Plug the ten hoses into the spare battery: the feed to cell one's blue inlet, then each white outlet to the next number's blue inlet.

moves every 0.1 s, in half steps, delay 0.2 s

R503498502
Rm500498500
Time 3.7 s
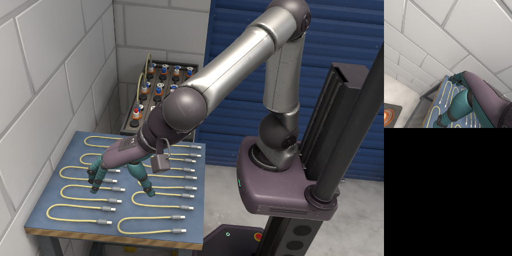C538 R471631361500600500400500505096t515488623i521606624m504606625r487607622l472604602e554557429

Ri498500500m500481499r500489501l500498501
Ri496500500m500456485r500458494l502476507
Ri495500500m502445462r502437467l506446496
Rm502459456r503450448l507439468
Ri498500500m502483469r502477457l505462455
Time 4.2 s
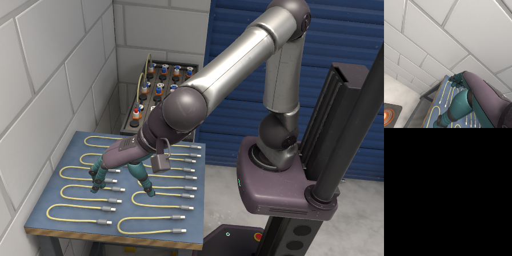C538 R471631361500600500400500505096t515488623i520606624m504594625r487599622l472602603e554557429

Rl501489465
Rm500499494l500500486
Rm500500496r500500498l500502495
R502494501r500500498l500501497
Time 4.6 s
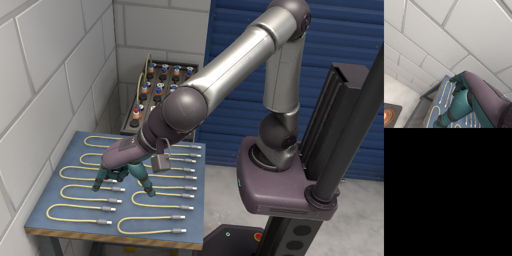C538 R471631361500600500400500505071t515488623i516605624m506544579r490540572l479538570e554557429

R502480501r500500498e498482499
R502460501r500500498l501500499e500464500
R500440503l501500499e500448500
R502432504e502442501
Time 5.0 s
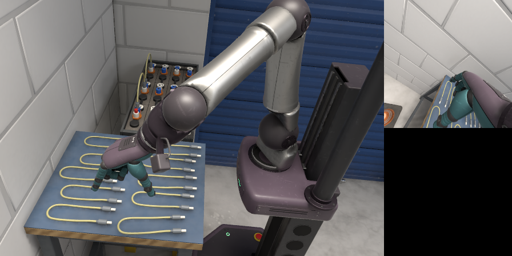C538 R471630361500600500400500505072t515488623i515605624m506544575r490539569l478539561e554556429

R502434504r500501499e502440501
R503438502e500440500
R503448502r500501499e497440498
R502464501e497454498
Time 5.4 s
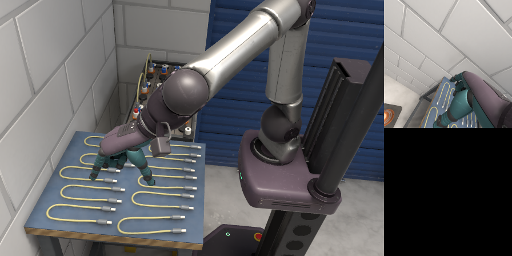C538 R471622361500600500400500505072t515488623i515605624m506544575r490539567l479539560e555548429

hold
hold
hold
hold
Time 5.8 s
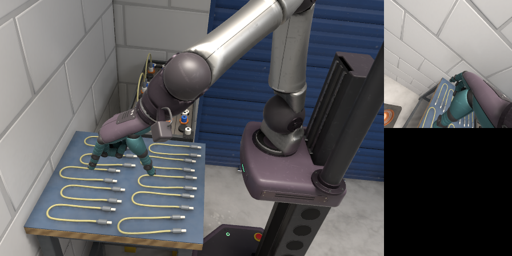C538 R471615361500600500400500505072t515488623i515605624m506544575r490540567l479539560e554541429

R500506513501506498500t500503501i500497501
R497518523504512495500t500512501i500489501
R493536542509520492500i500489501
R488552559512528487500t500513500i500487500
R482568580517538480500t500511500i500487500
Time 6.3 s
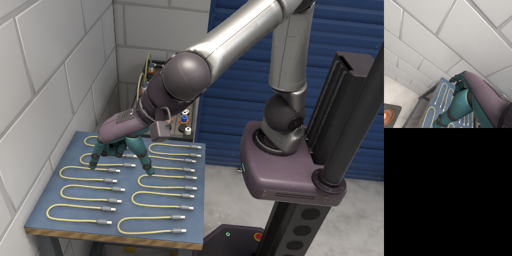C538 R471615362501600501400501507065t515492624i515601625m506544575r490540567l479539560e554540428

R476584597518546476500t500513500i500487500
R471598614522554471500t500514500i500487500
R470608625524560468500t500512500i500488500
R470616633527564468500t500510500i500488500
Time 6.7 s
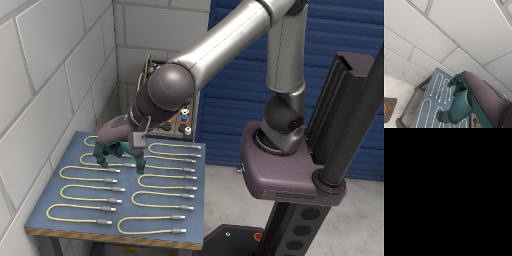C538 R469623371508599506402507521044t515506624i516585625m506544575r490540567l479539560e548542426

R472620637529566469500t500509500i500490500
R473620638530566470500t500509500i500496500
R476622637530566470500t500503500i499496500e382576483
R476622637532566471500t500504500
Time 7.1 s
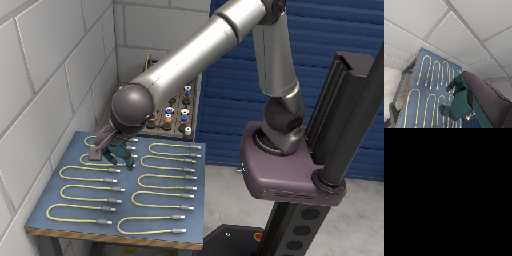C538 R464642392530595513419518555020t515522624i516569625m506544575r490540567l479539560e535548422

R475624639532566471500t501511497i502487497m500500498r500500498l500500499
R475622639532566471500t500502500i500499500m500500499r500500499l500499500
R476620637531566473500
R478612632528562476500m500500501r500500501l500500501
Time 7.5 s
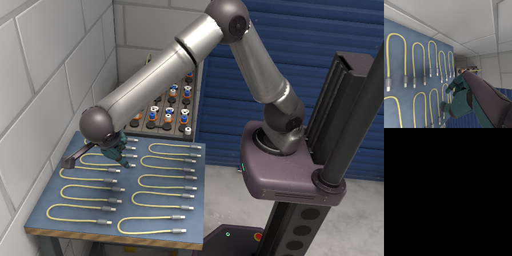C538 R461660412549586514446518582009t515529624i516563625m506544574r490540566l479539559e517560420

R483604622527556478500
R489588604522548481500
R494574588518540486500e439606534
R498556566513530490500
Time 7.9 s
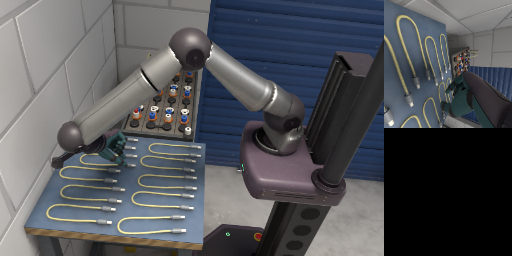C538 R457677432564576507478509597011t515528624i515564625m506544574r490540566l479539560e500579421

R501540548510522493500
R503524530
hold
hold
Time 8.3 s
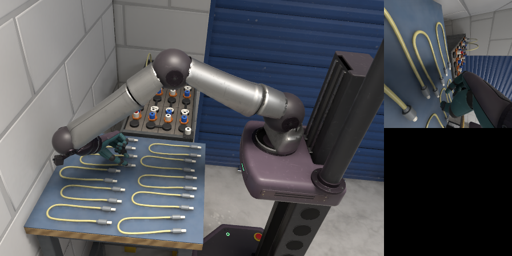C538 R456687443570571501497501600011t515528624i515565625m506544574r490540566l479539560e492593426

hold
hold
hold
hold
R503498502
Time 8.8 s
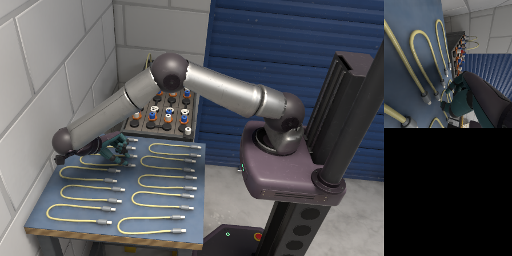C538 R456689445571571500500500600011t515528624i515565625m506544574r490540566l479539560e491595426

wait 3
R503500502
R503504502
R503508502
R503512502
R502514501
R502514501
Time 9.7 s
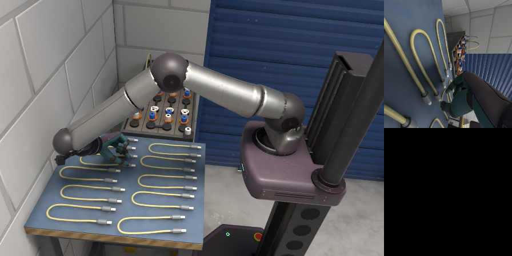C538 R457690445571571500500500600011t515528624i515565625m506544574r490540566l479539560e491595426

R502514501
R503514502
R503514502
R503512502
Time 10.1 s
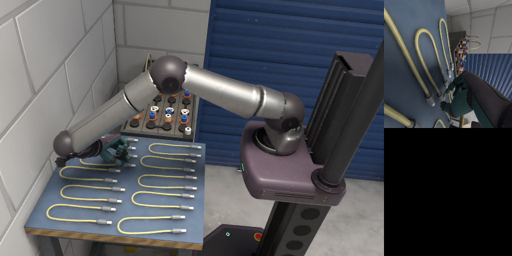C538 R457692445571571500500500600011t515528624i515565625m506544574r490540566l479539560e491597426

R502510501
R502508501
R502506501
R502506501
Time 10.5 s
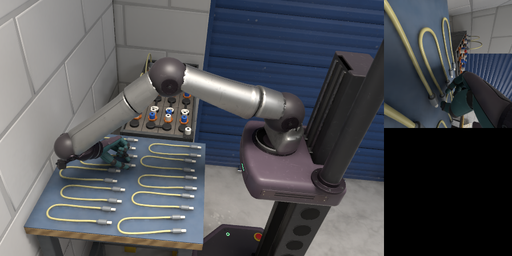C538 R457694445571571500500500600011t515528624i515565625m506544574r490540566l479539560e490598426

R502506501
R503506502
R503506502
hold
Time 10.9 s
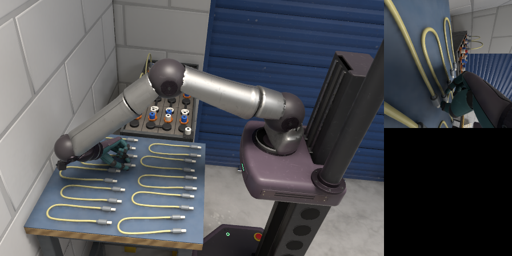C538 R457695445571571500500500600011t515528624i515565625m506544574r490540566l479539560e490599426

hold
R502498501i500501500
hold
Ri500502500
hold
hold
hold
R503500502i500499500
R503502502
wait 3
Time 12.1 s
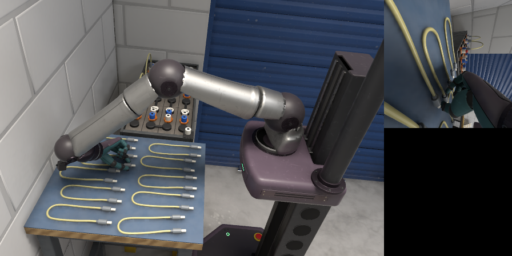C538 R457695445571571500500500600012t515528625i515565625m506544574r490540566l479539560e490600426

R502500501
R503498500
Rt501501500
hold
Ri499500500
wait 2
Rt500505500i500495500
Ri501495500
Rt500505500i501495500
Rt500505500i501495500
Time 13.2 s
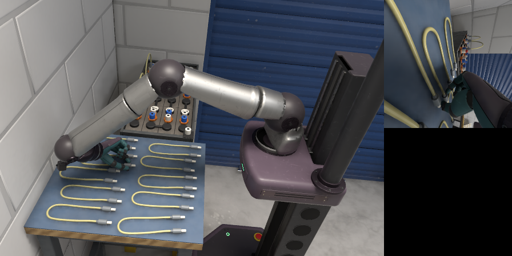C538 R457695445571571500500500600010t515530625i515564626m506544574r490540566l479539560e490600426

Rt500501500i500498500
R503500502t501506498i501493498m500500499r500500499l500500499
Rt502511496i502488496m500500497r500500497l501500497
Rt501509497i501492497
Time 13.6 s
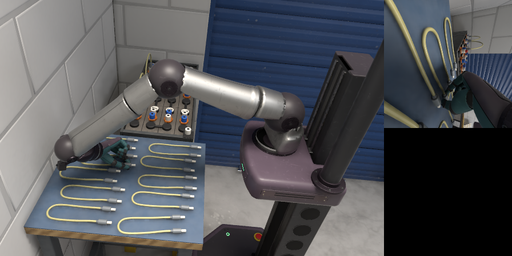C538 R457695445571571500500500600004t515533625i516561626m506544574r490540566l479539560e490600426

Rt501506498i501494498m500500497r500500497l501501497
Rm500500497r500500497l501500497
Rm500500497r500500497
Rm500500497r500500497l500500498
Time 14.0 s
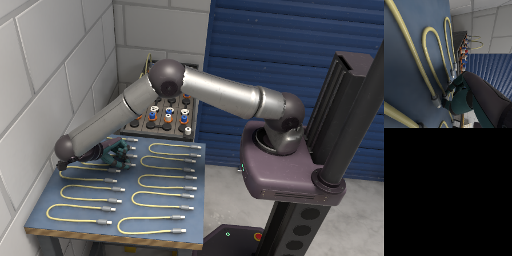C538 R457695445571571500500500600003t515534624i516560625m506544571r490540563l479539557e490599426

Rm500500497r500501497l500500498
hold
Rm500500497l500501499
hold
Rr500501499l500501499
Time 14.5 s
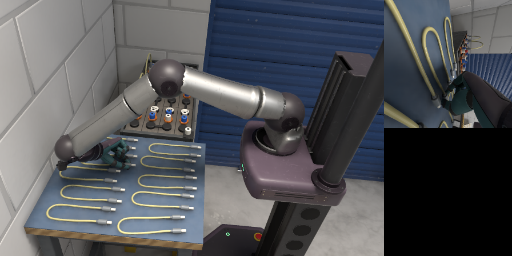C538 R457695445571571500500500600003t515534624i516560625m506544566r490541559l479540553e490599426

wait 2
Rt501510497i501490497r499501499
Rt501512496i502488496m500500499l500501499
Rt501513496m500501498r500501499
Ri502488496r500501499
Rt502514496i502486495
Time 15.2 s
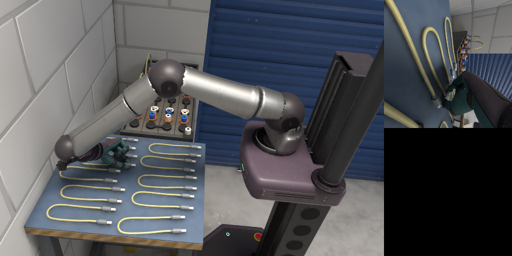C538 R457695445571571500500500600003t515534624i516559625m506544565r490542557l478541552e490599426

Rt502512496i502487495
hold
Ri502488496r500500499
R502498501500498503500
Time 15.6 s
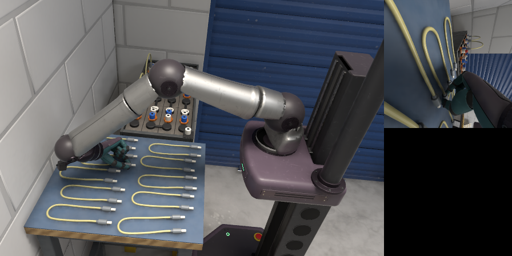C538 R457695445571571500500500600003t515535624i516559625m506545563r490543556l478542551e490599426

R497488500499498504500
R494476498497496508500
R491464498493494510500
R491456498490492513500
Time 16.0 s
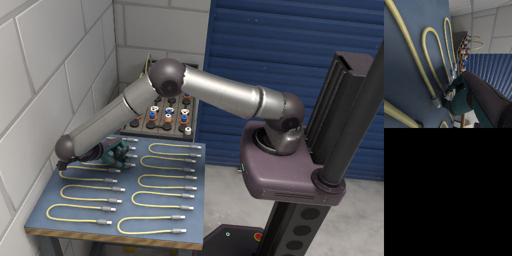C538 R457695445570571501499500600003t515535624i516559625m506545563r490543556l478542551e490599426

R492452501490492517500
R493448502488490519500
R494444505486488522500
R496440509483486525500
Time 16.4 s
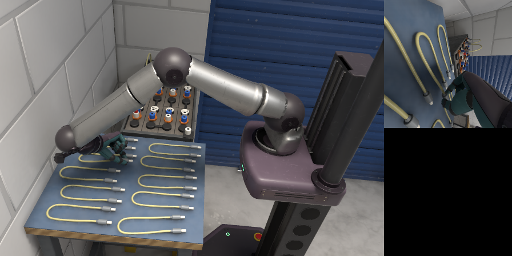C538 R455690445566575500496504600003t515535624i516559625m506545563r490543556l478542551e493592426

R496436512481484528500
R498430516480482533500
R500422520477478537500
R502412527473474542500
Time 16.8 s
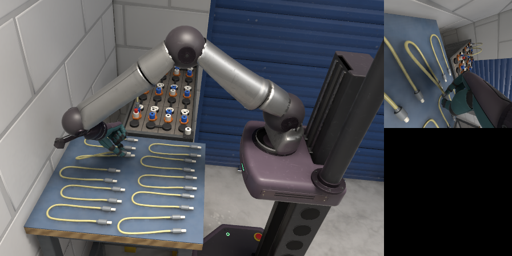C538 R453680446555584497487512598003t515535624i516559625m506545563r490543556l478542551e499579429

R510406533469472547500e618382557
R518402539468472549500
R529402547470474550500
R540404550471476548500
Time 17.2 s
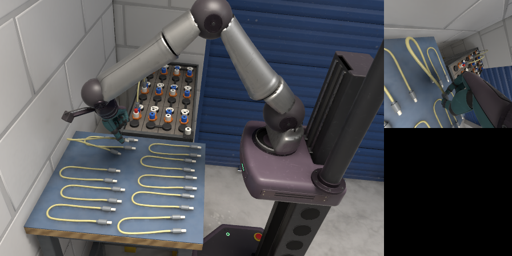C538 R453668449536593491471521593003t515535624i516559625m506545563r490543556l478542551e513562435

R549412552473480545500
R551422551477484537500
R554434548480488533500
R553442545484492528500t500513496i502485495
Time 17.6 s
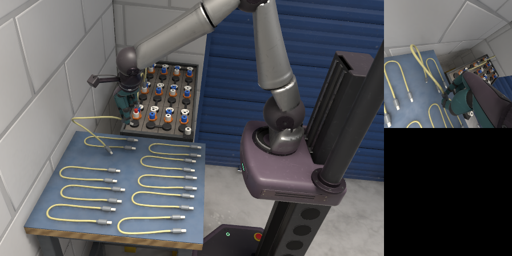C538 R457654456515597479454525585003t515535624i516559625m506545563r490543556l478542551e535547443

R558448546486494525500t500512497i502487496
R563448550486496522500i502487495
R570448553486496522500
R575450557486496522500t501512496
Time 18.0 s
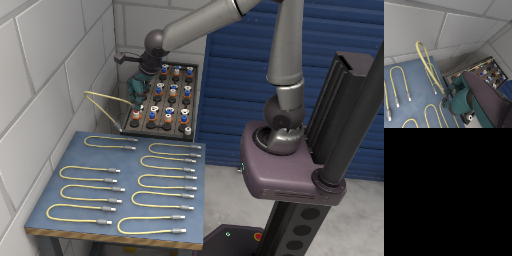C538 R465645463502596471446525580003t515535624i516559626m506545563r490543556l478542551e552541444

R578454556487496523500
R578462556487496523500
R582470557487498523500
R585480560486498525500
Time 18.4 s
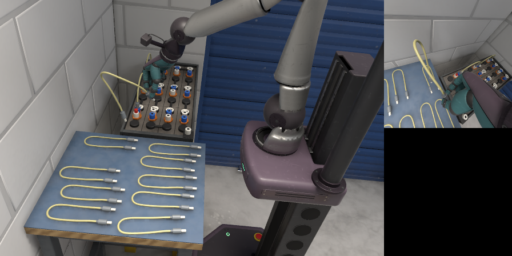C538 R475638471491593464442525577003t515534624i516559625m506545563r490543556l478542551e566538441

R587492558485496526500
R585506557484496528500
R582524554485496529500
R579540552487496530500
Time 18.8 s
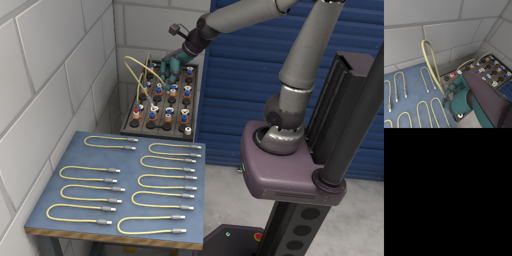C538 R486635478482589458438523575003t515534624i516559625m506545563r490543556l478542551e574538435

R569556548488498529500
R561566541491498528500
R553572535493498525500
R548578529495498524500i502488496
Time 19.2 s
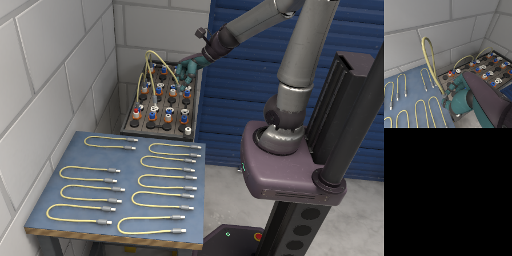C538 R498640486470581450434520572003t515534624i516559625m506545563r490543556l478542551e572538437

R542580524496500522500
R537584521497500520500
R531592519497500520500
R528598513500500520500e462562649
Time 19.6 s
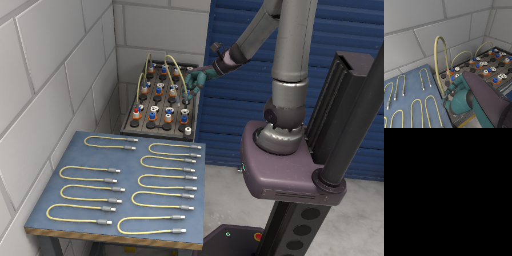C538 R506653491460574446431514571003t515535624i516559625m506545563r490543556l478542551e564540451

R520600510500500520500
R515596506504500518500
R509584502504500515500
R506572499504500511500
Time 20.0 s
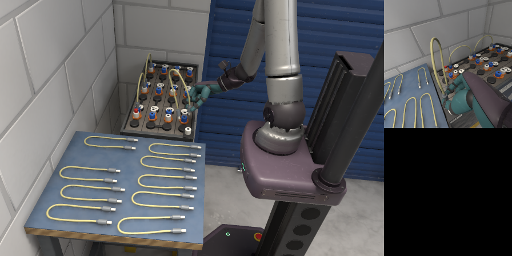C538 R509667493452569445429507571003t515535624i516559625m506545563r490543556l478542551e557547473

R502554497504500508500
R500538497504500505500
R501524498502500504500
R501512498
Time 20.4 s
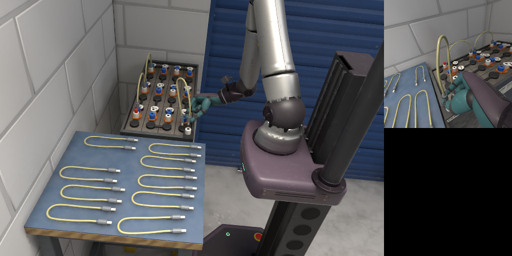C538 R510678493448567447429501571003t515535624i516559625m506545563r490543556l478542551e554558489

R501504498
hold
hold
hold
